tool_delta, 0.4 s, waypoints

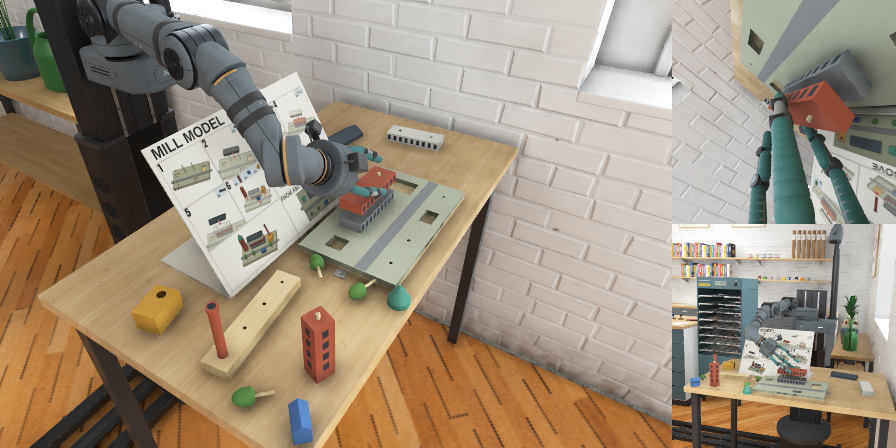R 71 542 857, 52 53 67, -32 85 -41, 64. Base. Camera 650, 0 61 79, 100 0 0

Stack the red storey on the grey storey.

R500520513500500500490
